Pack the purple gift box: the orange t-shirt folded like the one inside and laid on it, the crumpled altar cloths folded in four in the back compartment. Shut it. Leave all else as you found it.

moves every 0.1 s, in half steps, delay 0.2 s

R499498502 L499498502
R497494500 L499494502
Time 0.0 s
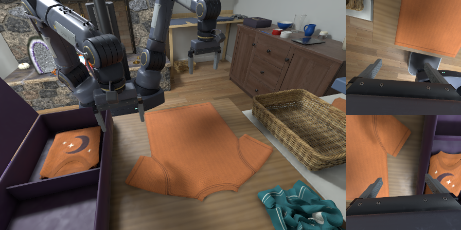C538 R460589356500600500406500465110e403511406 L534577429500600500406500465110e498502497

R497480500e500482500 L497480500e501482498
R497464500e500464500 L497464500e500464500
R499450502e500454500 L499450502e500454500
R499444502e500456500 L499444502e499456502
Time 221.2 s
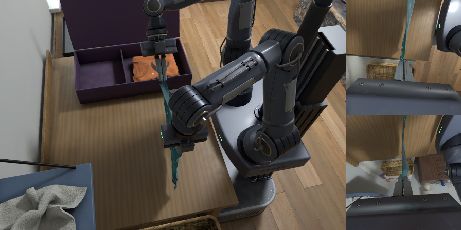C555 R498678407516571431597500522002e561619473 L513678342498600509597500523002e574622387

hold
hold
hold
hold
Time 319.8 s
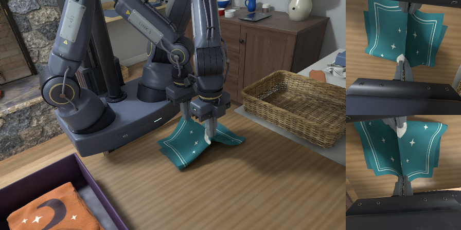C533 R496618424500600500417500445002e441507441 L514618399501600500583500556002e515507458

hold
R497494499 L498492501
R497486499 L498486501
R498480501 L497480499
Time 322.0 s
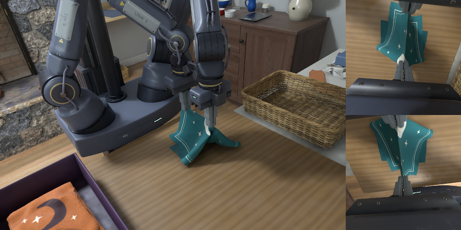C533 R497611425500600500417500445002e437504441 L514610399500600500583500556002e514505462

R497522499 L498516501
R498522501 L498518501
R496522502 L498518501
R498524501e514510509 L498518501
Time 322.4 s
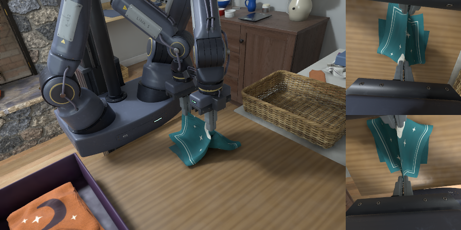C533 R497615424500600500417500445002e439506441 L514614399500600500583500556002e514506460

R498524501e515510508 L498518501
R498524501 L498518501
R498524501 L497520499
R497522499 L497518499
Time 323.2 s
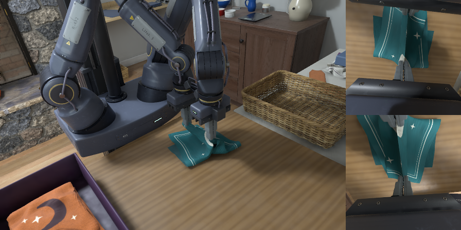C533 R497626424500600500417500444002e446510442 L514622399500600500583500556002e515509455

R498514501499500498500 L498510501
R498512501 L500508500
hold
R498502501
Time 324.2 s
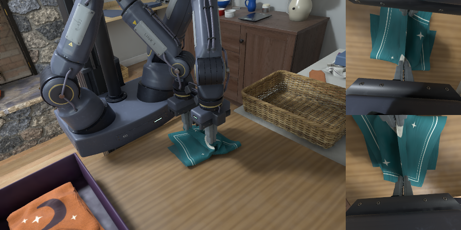C533 R497629424501600500417501444002e448511442 L514625399500600500583500556002e515510453

R498482501 L497484499
R497482499501500502500 L498480501
R497480499 L498478501
R498478501 L497480499
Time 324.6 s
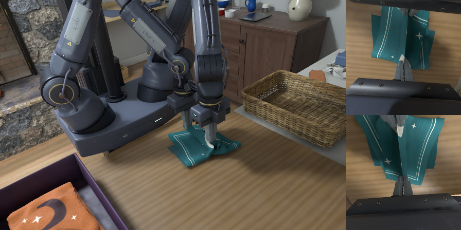C533 R497626424501600500417501444002e446510442 L514623399500600500583500556002e515509455

R498476501 L498480501
R498476501 L498478501
R500476500 L500478500
R500476500 L498478501500502500500
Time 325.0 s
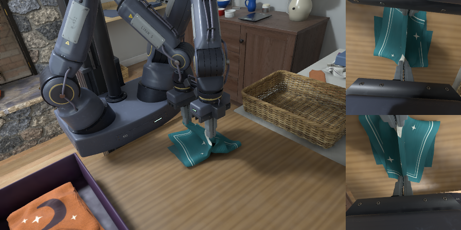C533 R497622424500600500417500444002e443508441 L514618399500600500583500556002e514507458

R497476499 L498478501
R497478499 L498478501
R498478501 L497478499
R498480501 L497480499
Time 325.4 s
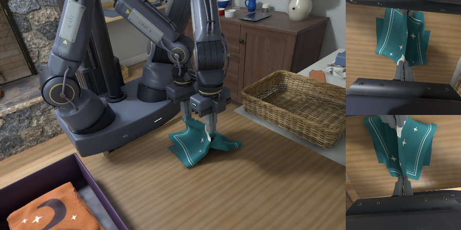C533 R497617424500600500417500444002e440506441 L514614399500600500583500555002e514506461

R498482501 L498482501
R498484501 L498486501
R500486500 L498488501
hold
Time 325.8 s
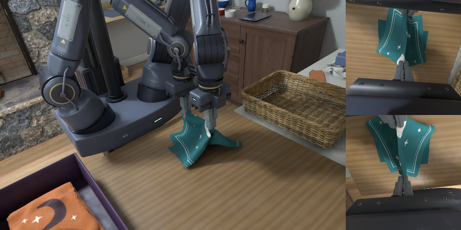C533 R497613424500600500417500444002e438505441 L514610399500600500583500555002e514505463

R497496499
hold
hold
hold
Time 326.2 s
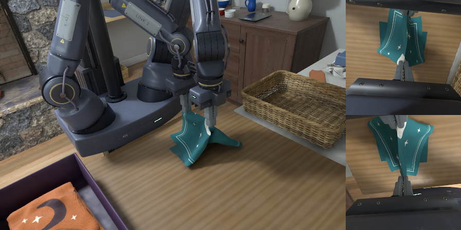C533 R497612424500600500417500444002e437505441 L514609399500600500583500555002e513505463

R498494501 L498494501
R498488501 L498488501
R498484501 L497484499
R498482501 L497484499
R498480501 L496482502
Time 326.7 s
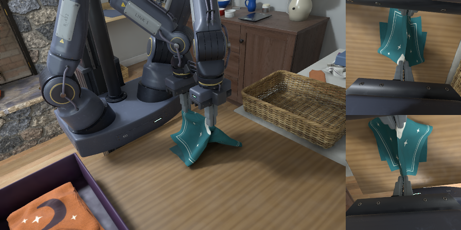C533 R497610424500600500417500444002e436504441 L514608399500600500583500555002e513505464

R498478501 L496480502
R496476502 L498480501
R498476501 L498480501
R498476501 L498480501500498500500
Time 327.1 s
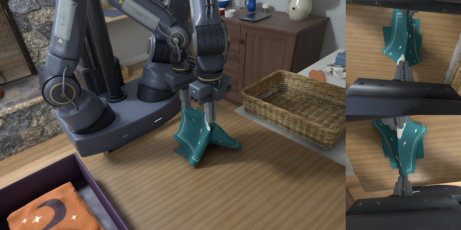C533 R497606424500600500417500444002e434503441 L514604399500600500583500555002e513504466

R498476501 L497480499
R496478502 L496482502
R498480501 L496484502
R498482501e497500508 L498486501
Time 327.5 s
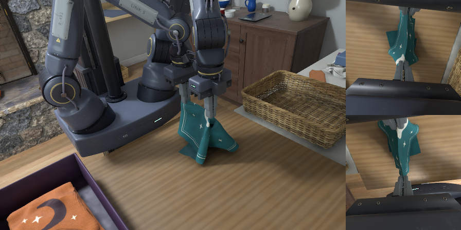C533 R497601424500600500417500444002e431502440 L514601399500600500583500556002e512503468

R498486501e497500508 L498488501
R498492501498498501500e499500503 L498492501
hold
R498500501500500500500
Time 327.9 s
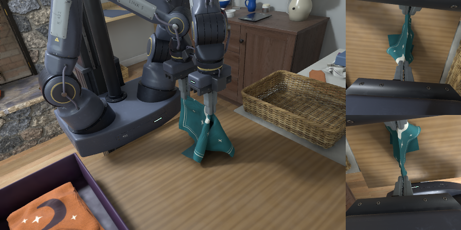C533 R497598424500600500417500444002e430501441 L513598400500600500583500556002e512503469

hold
hold
hold
hold
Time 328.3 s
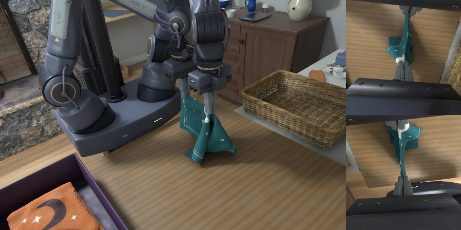C533 R497598424500600500417500444002e431501441 L514598399500600500583500556002e512503469

hold
hold
hold
R496492497500494500500 L500492500500494500500
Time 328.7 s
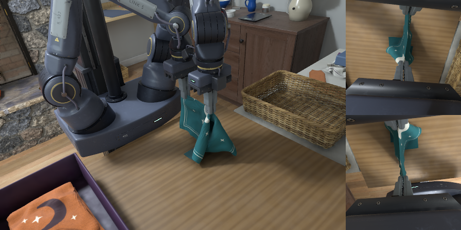C533 R497598424500600500417500444002e431501441 L514598399500600500583500556002e512503469

R494486492500490500500 L504486500500490500500
R493482490501488502500 L506482499500486500500
R494480489501486502500 L508482498500484500500
R494480488500482500500 L508480498500484500500
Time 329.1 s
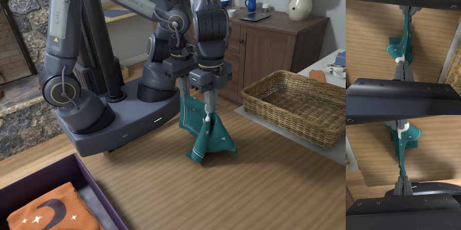C533 R496596423499600500420500439002e429501439 L515596399500600500579500561002e512502469

R493478486502482499500 L506480499503484501500
R493478486503482501500 L506478499503482501500
R493476486501480502500 L507478501501480502500
R493474486501478502500 L508476503500478500500
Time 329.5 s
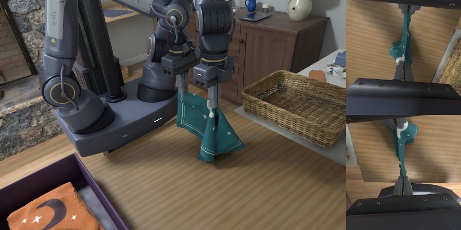C533 R495592420499600501429500430002e427499436 L517592399499600501571500570002e511502470

R492472484501478502500 L506476503501476502500
R493472481502478504500 L505476502502476504500
R493472481502476504500 L505476502502476504500
R491470482502474504500 L505474504504476503500
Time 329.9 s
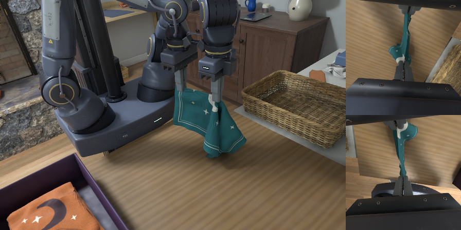C533 R494586416497600502441500419002e425498432 L518587399497600501559501581002e511502471

R491470482502474504500 L503474505505474504500
R491468482503474505500 L503476505503474505500
R493468481504474507500 L503476505501474506500
R492468480502472508500 L501474506502472508500
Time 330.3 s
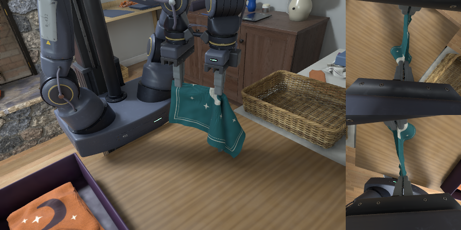C533 R493580412493600503457500410002e424498428 L520582400494600503543500590002e511501472

R490470480502472508500 L499476507502472508500
R490468480502474508500 L497476508502474508500
R492468480502474508500 L497476508502474508500
R492468480501472511500 L495478507503472510500
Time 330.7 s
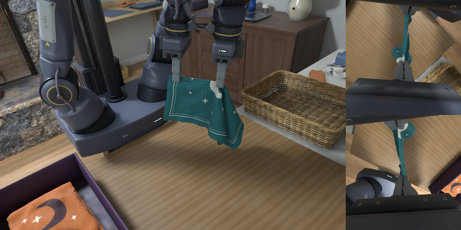C533 R491574408487599503476500403002e424498424 L520577401488599502524501597002e511501474

R490468480499472512500 L492480506501472511500
R491468482499474512500e516506501 L490480507499474512500
R490468480499472512500 L488478508499472512500
R492468480497472513500 L488480508499472512500
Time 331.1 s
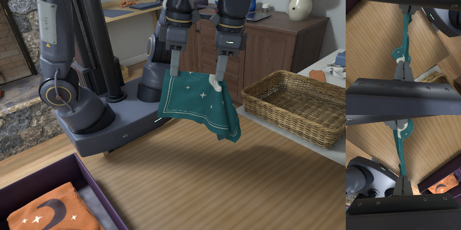C533 R490567404479598500496499400002e427499423 L519573402480598500504501600002e510501477

R492468480497472513500 L486480507498474514500
R491470482498474514500 L485482506498474514500
R490470480497474515500 L482482505496474513500
R491470482496476513500 L479484504496476513500
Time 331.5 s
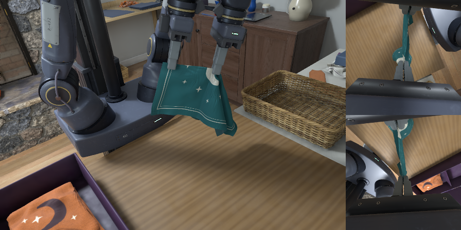C533 R488560399470595494516498401002e430500422 L517569404471596494484502599002e510500481

R492470484496476513500 L479484504496476513500
R491472482495476512500 L479484504496476513500
R491472482495476512500 L479486502495476512500
R492474484493478513500 L479486499493478513500
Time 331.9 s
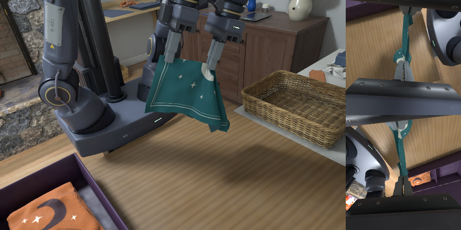C533 R487555395463592485533498406002e432501422 L513566404464592485467502594002e509499486

R492474484491480514500 L479486499493480513500
R493476486493480513500 L481488498493480513500
R493478486494480510500 L478490498494480510500
R493480486494482510500 L480490497494482510500
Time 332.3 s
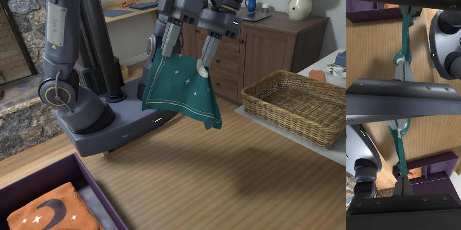C533 R486549392458587475547497412002e434502422 L509564404459588475453503588002e508499492

R492480488493484508500 L480490497494484510500
R494482489493486508500e503500514 L483490498493486508500
R494484492495488507500e504500516 L483490498495488507500
R495490496496492505500 L488494499497492504500
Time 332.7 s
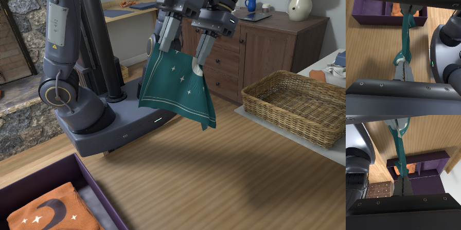C533 R485545389456583466558497418002e434502424 L506562403456583466442503581002e506499496

hold
hold
hold
hold
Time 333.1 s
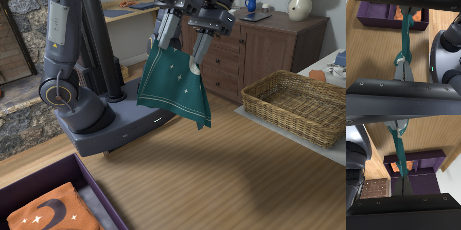C533 R485544389455581463560497420002e434502425 L505561403456582464439503579002e506499498

hold
hold
hold
hold
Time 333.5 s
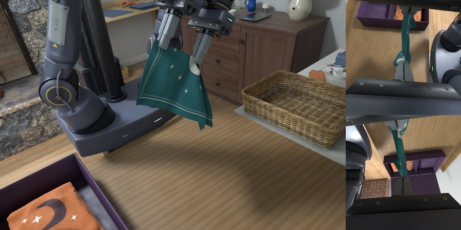C533 R485544389455582463560497420002e434502425 L505561403456582464439503579002e506499498

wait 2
L497500499500500500510
L497500499500500500506
L498498501500500500509
L496498502
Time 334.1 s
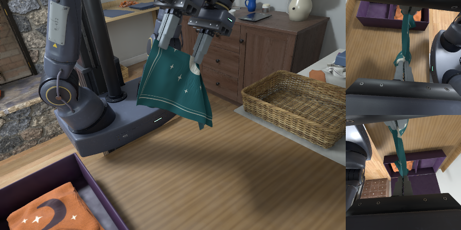C533 R485544389456582463560497420002e434502425 L505561403456582464439503580002e506499497

hold
hold
L498498501500500500507
hold
